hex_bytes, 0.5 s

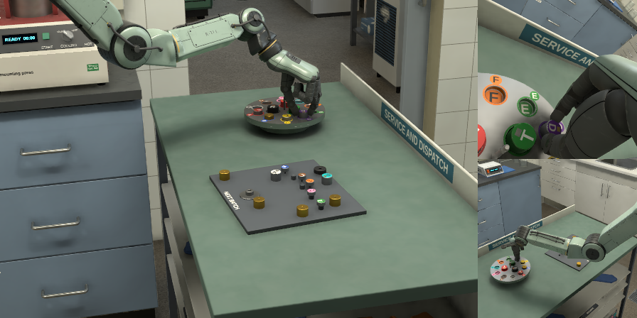R 144 693 1922, 5 100 -1, 97 -5 -23, 8, tips 20 37 148, 21 75 150, 8 54 76, -14 52 67. Base. Camera 1640, -1 39 92, 100 3 0

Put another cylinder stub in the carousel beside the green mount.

8007FE80B800800800EAB7FB75B82A7EA8AF833800800800800800800800800800
